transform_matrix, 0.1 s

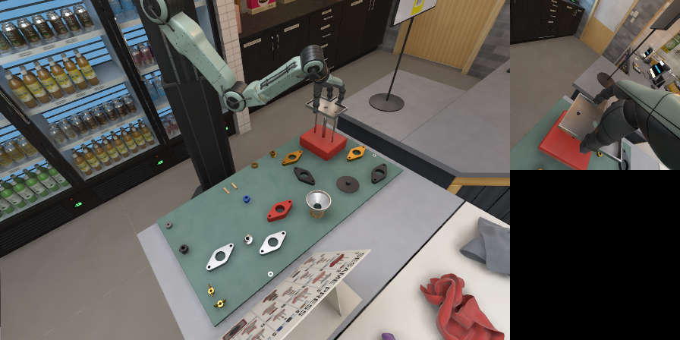R 327 519 1089, -3 -4 -100, -41 91 -2, 111, tips 18 12 152, 32 117 151, 5 166 137, -16 118 146. Base. Camera 1157 55 1685, -68 12 -72, 27 96 -10
matrix: -0.914 -0.405 -0.028 0.327 -0.404 0.914 -0.036 0.519 0.040 -0.022 -0.999 1.089; gripper: 0.111; thumb: 0.018 0.012 0.152; index: 0.032 0.117 0.151; middle: 0.005 0.166 0.137; ring: -0.016 0.118 0.146
base: 0.000 0.000 0.000

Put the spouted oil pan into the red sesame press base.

matrix: -0.919 -0.394 -0.021 0.327 -0.394 0.919 -0.033 0.519 0.033 -0.022 -0.999 1.087; gripper: 0.096; thumb: 0.018 0.044 0.151; index: 0.032 0.096 0.154; middle: 0.006 0.166 0.137; ring: -0.016 0.109 0.147
